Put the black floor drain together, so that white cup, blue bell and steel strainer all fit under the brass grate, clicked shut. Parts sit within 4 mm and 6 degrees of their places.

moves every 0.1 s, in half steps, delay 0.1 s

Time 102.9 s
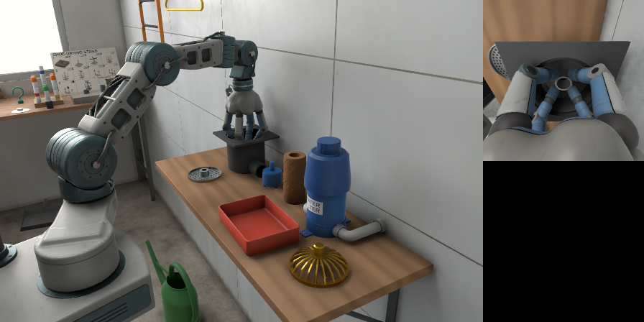C522 R498600530501600500595499469031t500475657i525500657m500525658r475500657e447533479

R502490501t500498500i502500500r498500500
R500476500i502500500m500502500
R498462499
R500450500
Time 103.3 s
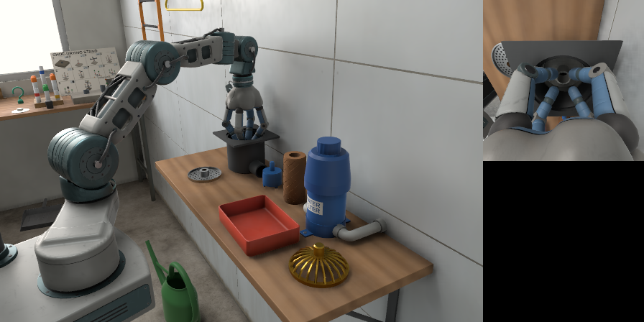C522 R498596530501600500595499469035t500473657i527500657m500527658r473500657e447532479

R502446497
R506452482501500498500
R512462464504500495500
R521474440511500486500
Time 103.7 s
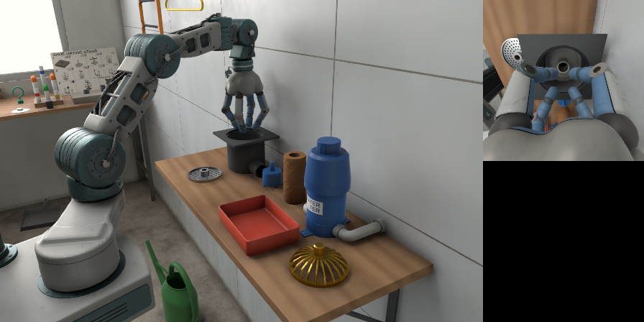C522 R499585528502600501595499469036t500473657i527500657m500528657r473500657e447529477

R529488424517500478500
R528498415521500473500
R528508418522500471500
R527518420520500470500
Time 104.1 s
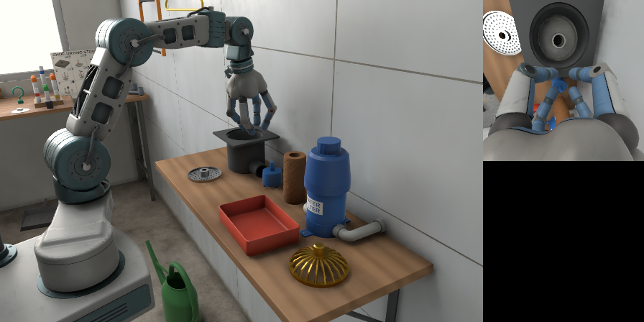C522 R505583512518597514594487468036t500473657i527500657m500528657r473500657e437519463

R524524423520500470500
R523528434517500475500
R519530446513500483500
R513528467507500490500
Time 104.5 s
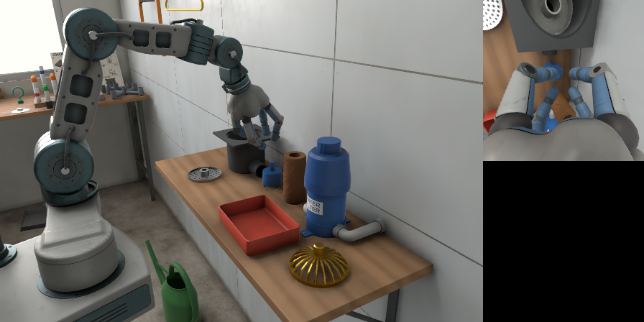C522 R511587497536589527590474465036t500473657i527500657m500528657r473500657e425514450

R505522484504500495500
R502514494
R501508498
hold
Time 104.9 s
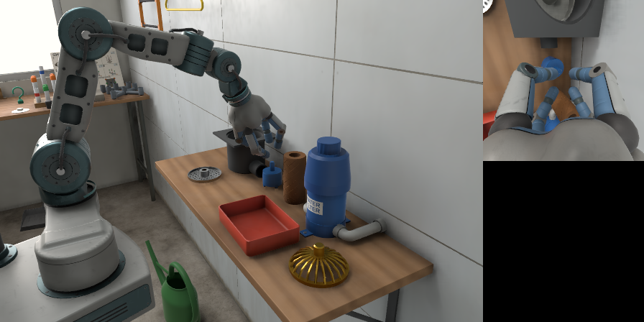C522 R512591494539587530589472465036t500473657i527500657m500528657r473500657e423513448

hold
hold
R502508501495500506500t500503500i497500500m500496500r503500500
R506516505489500514500t500503499i495500498m500495498r505500498
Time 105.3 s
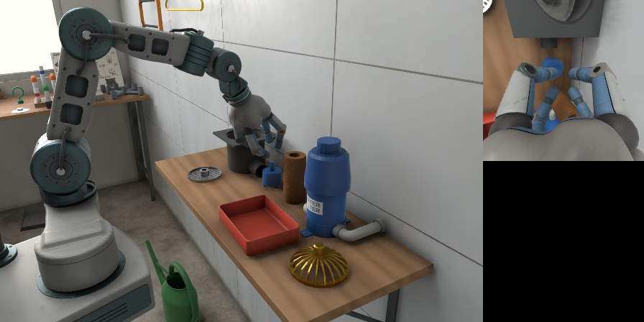C522 R512591494539587529589472465036t500473657i527500657m500528657r473500657e423513448

R511522509482500524500t500503500i497500500m500497500r503500500
R514522511478500529500t500503499i494500498m500494498r506500498
R516520512476500532500t500499501i502500501m500501501r499500501
R516520512477500530500t500503499i494500498m500494498r506500498
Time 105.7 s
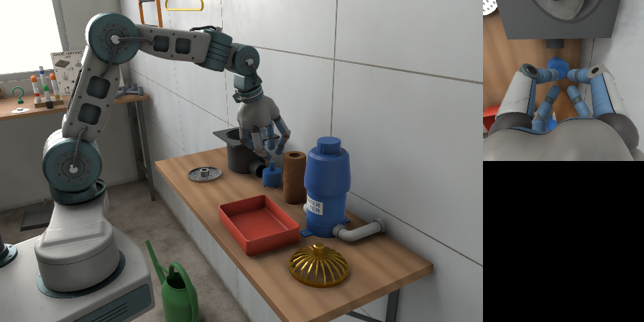C522 R514595496522596517593484468027t500477657i522500656m500523656r478500656e434516453

R513520510479500527500t500499501i502500501m500501501r499500501
R510522507482500524500m500502501r498500501
R506526505488500516500
R503530502493500510500m500502501
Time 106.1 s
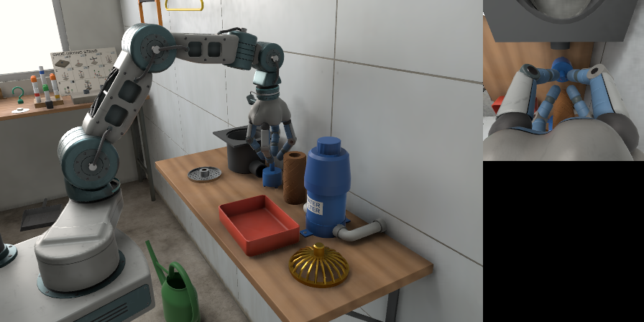C522 R516599497503600502595497469027t500476657i523500657m500523657r478500657e449522461

R498526499
R501520498
R501512498
R500506500
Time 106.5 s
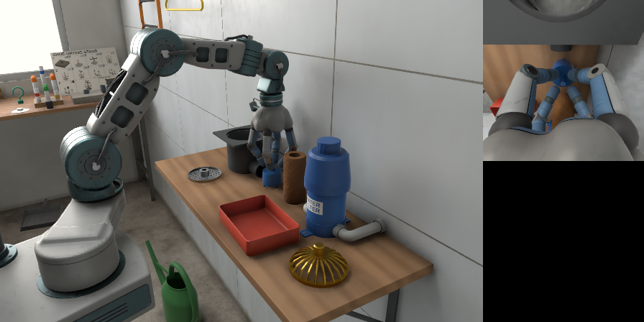C522 R516604497501600500595499469029t500476658i524500657m500524658r476500657e453525464

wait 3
Rt500505500i496500500m500495500r505500500
hold
Rt500505500m500495500r505500500
Rt500505500i496500500m500494500r505500500
